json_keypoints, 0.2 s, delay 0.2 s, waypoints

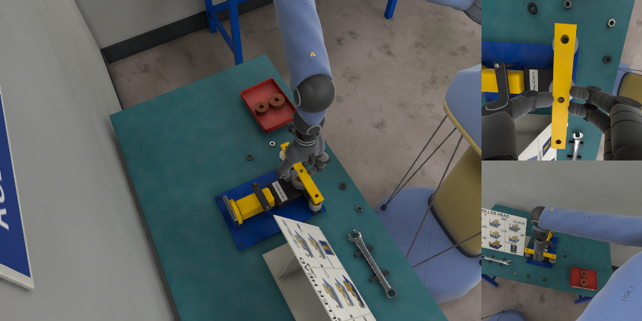R 621 -154 125, 2 0 -100, -100 -6 -2, 23, tips 0 -24 159, 15 21 160, -15 21 160. Base. Camera 909 352 1182, -11 -50 -86, -93 35 -8
{"arm": {"points": [618.7, -154.1, 244.9, 642.9, -153.0, 125.4, 600.0, -155.7, 124.4], "thumb": [0.0, -24.4, 158.6], "index": [15.2, 21.0, 160.3], "middle": [-15.2, 21.2, 160.1]}, "base": [0.0, 0.0, 0.000]}

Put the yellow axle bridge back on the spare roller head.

{"arm": {"points": [617.1, -154.7, 240.3, 634.2, -154.0, 120.7, 606.4, -155.8, 120.0], "thumb": [0.0, -16.3, 154.8], "index": [15.2, 14.2, 157.3], "middle": [-15.2, 14.3, 157.1]}, "base": [0.0, 0.0, -0.001]}
